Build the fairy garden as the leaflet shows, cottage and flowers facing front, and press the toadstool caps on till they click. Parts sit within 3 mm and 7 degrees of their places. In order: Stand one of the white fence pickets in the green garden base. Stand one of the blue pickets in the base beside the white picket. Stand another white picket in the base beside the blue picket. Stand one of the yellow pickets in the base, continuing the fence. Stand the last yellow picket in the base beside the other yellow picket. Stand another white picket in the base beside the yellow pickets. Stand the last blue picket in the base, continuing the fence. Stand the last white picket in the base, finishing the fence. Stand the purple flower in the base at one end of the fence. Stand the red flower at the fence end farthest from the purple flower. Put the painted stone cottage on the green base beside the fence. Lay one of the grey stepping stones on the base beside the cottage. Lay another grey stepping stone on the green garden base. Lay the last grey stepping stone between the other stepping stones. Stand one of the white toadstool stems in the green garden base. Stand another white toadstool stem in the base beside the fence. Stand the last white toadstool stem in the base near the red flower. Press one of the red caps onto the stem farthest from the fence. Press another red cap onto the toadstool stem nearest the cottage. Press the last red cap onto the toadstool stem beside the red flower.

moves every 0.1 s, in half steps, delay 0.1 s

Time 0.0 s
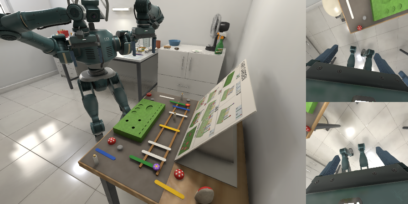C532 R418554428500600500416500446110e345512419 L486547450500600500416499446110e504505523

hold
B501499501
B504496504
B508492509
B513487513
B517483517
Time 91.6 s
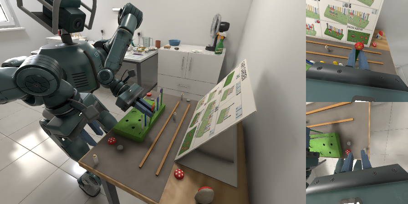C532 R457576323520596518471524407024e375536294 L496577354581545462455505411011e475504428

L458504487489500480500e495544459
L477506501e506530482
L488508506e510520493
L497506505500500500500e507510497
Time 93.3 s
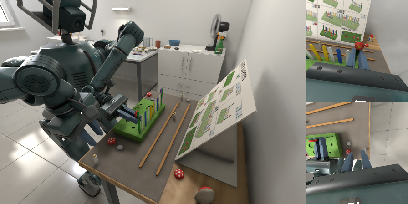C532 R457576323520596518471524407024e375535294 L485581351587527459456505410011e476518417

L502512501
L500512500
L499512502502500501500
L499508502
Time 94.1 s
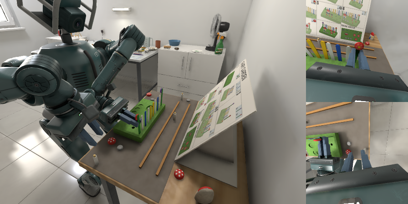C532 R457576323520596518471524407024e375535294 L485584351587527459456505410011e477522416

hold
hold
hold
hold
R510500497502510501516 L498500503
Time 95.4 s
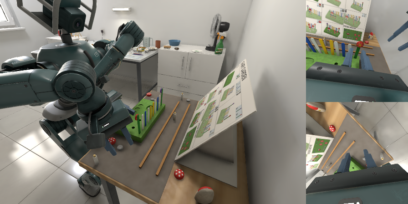C532 R479578316524596511412527461040e390529296 L478579357586530459455504411024e476518417

R570506474513580502500 L538486581510508531500
R569506475513576502500 L546498594512508535500
R567506474514576500500 L550502599514508539500
R567506474516576499500 L554502607514508542500
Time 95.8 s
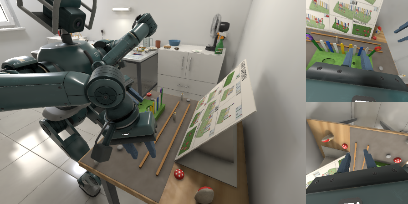C532 R494579311527596506405526520040e403526299 L486576375573552457450499414024e491512440

R566506476516576499500e556492525 L553502611513508544500
R567506474517576497500e558494529 L550502612513508544500
R566506473517576497500 L547500607513508541500
R569506473518578496500 L548500605514508539500
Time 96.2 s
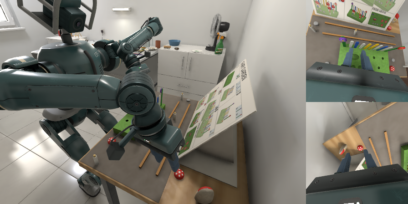C532 R509580305530595501432520570040e416525305 L497576398549576458445490417024e501516483

R570506474519580494500 L550498606515508540500
R569508475520580492500 L548498605515508540500
R566508476520576492500 L545498606515508540500
R557510479516564494500 L541500601515506538500
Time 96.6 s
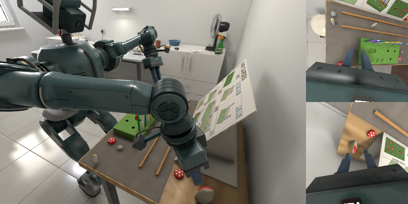C532 R524582300533594496485509598040e430528313 L507575421521591464445481419024e494530514

R546514484513552495500 L537500590514506532500
R530514489509534494500 L527498566513506524500e486508520
R515512493505516496500 L517498539510504514500
R505506496501506498500 L509498519505500506500
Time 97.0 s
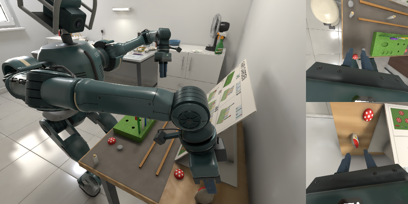C532 R532585297534594494518500598040e441535322 L513575438500596470446475420024e489536523

hold
hold
hold
R498510499500496500500
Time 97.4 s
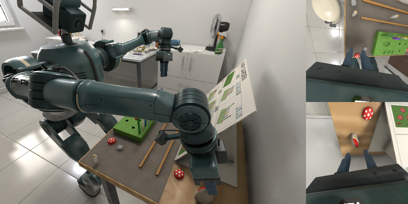C532 R533585297534594493519500598040e442535323 L514575439498596472446475419024e488536524

R498520499499492502500
R498536499499488502500
R498546499500484500500
R497548498500486500500
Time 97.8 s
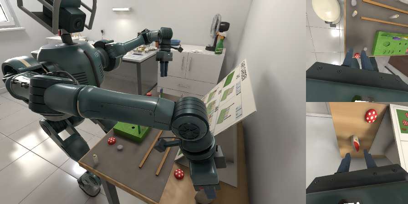C532 R532591297534594495513500599040e442537322 L514575439498596472446476419024e489536524

R498540499498490499500
R500528500
R500516500
hold
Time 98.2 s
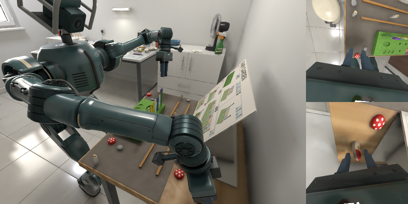C532 R532598297535594497506501600040e441541320 L514575439499596472446476419024e489536524

R500502500
R498500499500500500460
hold
hold
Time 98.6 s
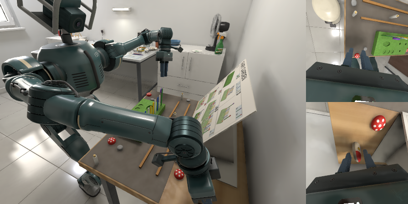C532 R532599297535594497506501600033e441542319 L514575439498596472446476419024e489536524

hold
hold
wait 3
R500490500
R498478503500498500500
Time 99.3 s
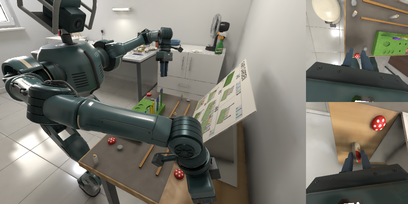C532 R532599297535594497506501600023e441542319 L514575439498596472446476419024e489536524

R488460516499490502500
R474448533499480504500
R456438555499466504500e454440472
R441438569501454506500e442440468
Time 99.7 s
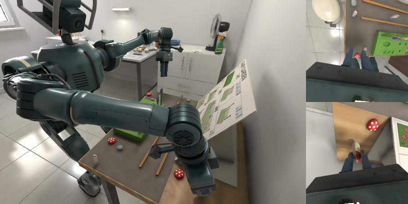C532 R529592300534594499499502600023e437536317 L514575439498596472446476419024e489536524

R433440577501448506500e438448470
R434442583501446506500
R437450588499450504500
R444456595500454503500
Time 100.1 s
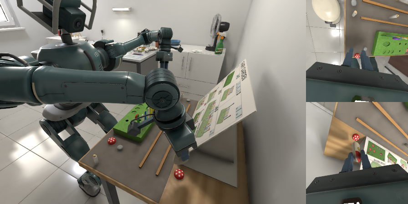C532 R516579316529595510463501593023e425525311 L514575439498596472446476419024e489536524

R457470605503460502500
R467482612504466501500
R474490619503470500500e504482512
R477494619503474500500e511478520
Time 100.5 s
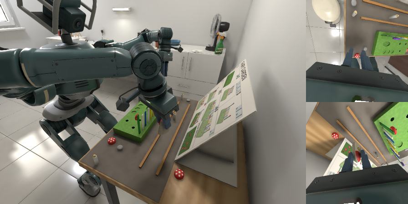C532 R506572338523595519437500578023e420520310 L514575439498596472446476419024e489536524

R478496621503474500500
R477494619504474498500
R477494619504474498500
R477496619504476498500
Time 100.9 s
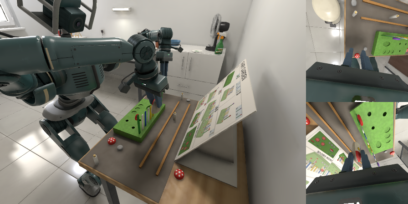C532 R500570364520595525423500564023e423516315 L514575439498596472446476419024e489536524

R478500614502476497500
R481508602502478497500e531490536
R486532576503484500500e527500527
R491556547503490500500
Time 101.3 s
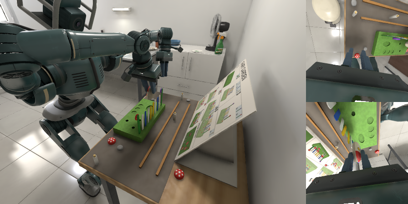C532 R496571388517594530413501549023e430514322 L514575439498596472446476419024e489536524

R495568521
R498566506500498500500
R500548500
R501526498
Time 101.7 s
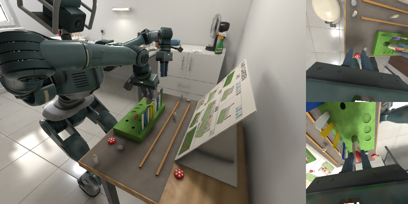C532 R494584395516594532411500545023e435518324 L514575439499596472446476419024e489536524

hold
R498502499
hold
hold
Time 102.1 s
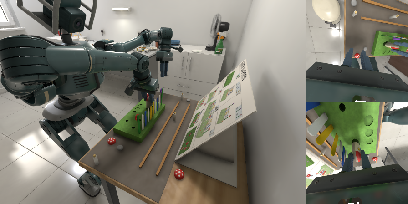C532 R494588395516594532410500544023e435519324 L514575439499596472446476419024e489536524

hold
R501504498501498498500
R501508498501496498500
R500510500500496500500
R500510500
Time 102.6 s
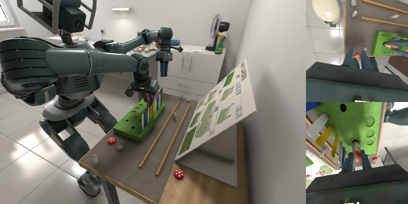C532 R494589394516593532410500543023e436520323 L514575439498596472446476419024e489536524

R500512500
R500510500
R500508500
R500506500
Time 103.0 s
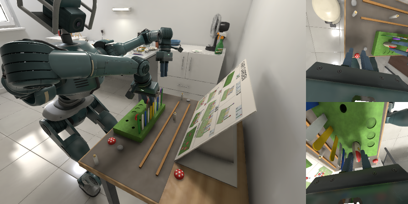C532 R494591394515593532409500542023e436521323 L514575439498596472446476419024e489536524

R500504500
hold
R500500500500500500511
hold
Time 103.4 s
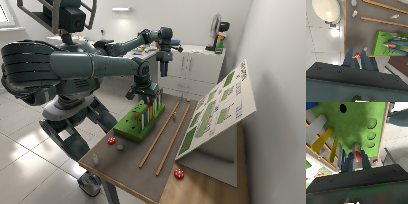C532 R494592394515593532409500542023e436522323 L514575439498596472446476419024e489536524

hold
hold
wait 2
R500492500 L493508495504508498508
R500482500 L485518487506518495500
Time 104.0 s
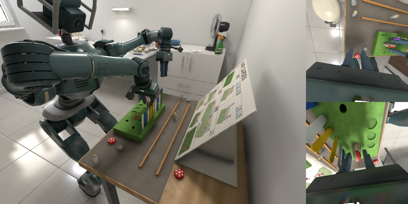C532 R494592394515593532409500542034e436522323 L514575439498596472446476419024e489536524

R500468500 L473532473512530494500
R498456499500498497490 L462544463519544491500
R492456487498490496500 L452554456523556489500
R484464471495480494500e471486479 L448558453524560490500
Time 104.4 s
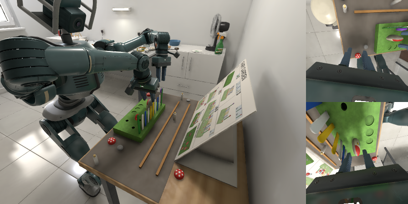C532 R494585394516593532409501542034e435519323 L508581434498598481429486432032e493534517

R470474442489464487500e453496459 L454556458522552493500
R456484417486448482500e437510440 L464548467515540496500
R450490405485438480500e425522432 L479532481508524499500
R447492399483434478500e418530432 L491520491504512501500
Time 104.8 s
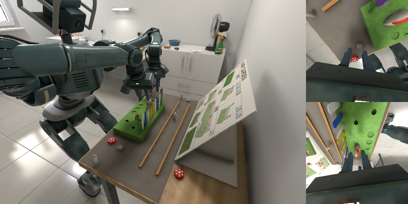C532 R488579383516594530402512517024e425519315 L499593425499600498407498462032e502531501

R445494395481432479500e412532437 L497510498
R444494396479432481500e409532448
R442496395479432481500e408536457
R443496393479432481500e406540463
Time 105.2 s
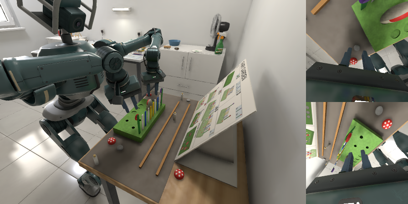C532 R476578360518595526410526466024e407525301 L498596424499600500405499467032e503531499

R447496399480436483500e414536473
R448496404480438486500e420534482
R451496406480440486500e425532488
R457494413482444487500
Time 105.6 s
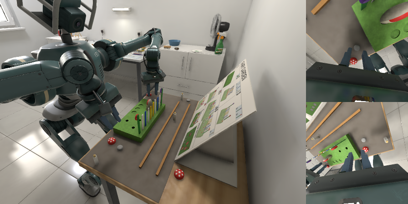C532 R465577338519596522441529425024e387534294 L498596424499600500406499467032e503532499

R468496435487458491500
R481498462492474494500
R493500483
R498500496497498500500
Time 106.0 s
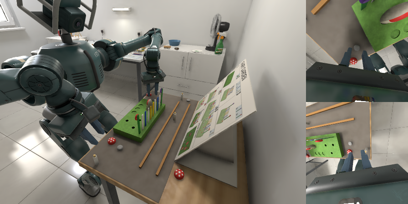C532 R458576324520596519470525408024e376539293 L498596424499600500406499467032e503531499

hold
hold
L500508500
L500518500501500498500
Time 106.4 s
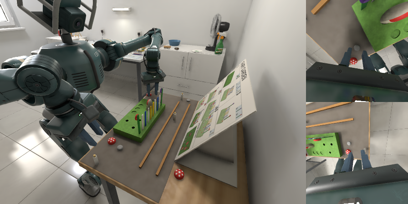C532 R457576323520596518471524407024e376539293 L498596424499600500406499467032e503531499

L500530500
L500534500
L500528500
L500516500e501502498
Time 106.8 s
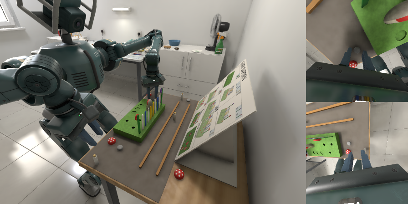C532 R457576323520596518471524407024e376539293 L498602424500600500406500467032e504534498

Le499496502
L500500500498500499500
hold
hold
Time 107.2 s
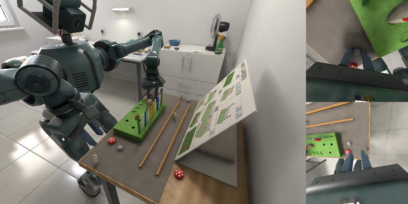C532 R457576323520596518471524407024e376539293 L497604424500600500406500467032e504534498

L500500500500500500468
hold
hold
hold
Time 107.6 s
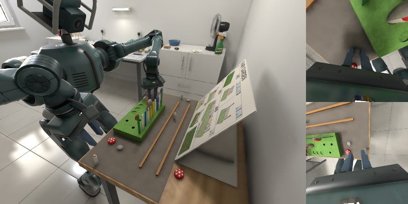C532 R457576323520596518471524407024e376539293 L498604424500600499406500467021e504534498

hold
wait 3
L500488497
L494474491
L482460473
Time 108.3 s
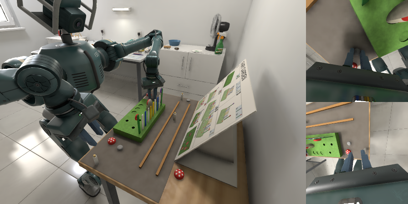C532 R457576323520596518471524407024e376539293 L497603424500600500406500467020e504533498

L469452454
L455454429e507460421
L447464413e503460402
L449484420e500474407
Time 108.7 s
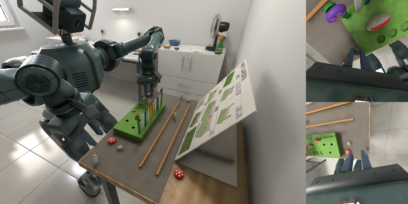C532 R457576323520596518471524407024e376539293 L491593414500600500406500467020e505527487

L461502441
L480510466
L492514484
hold
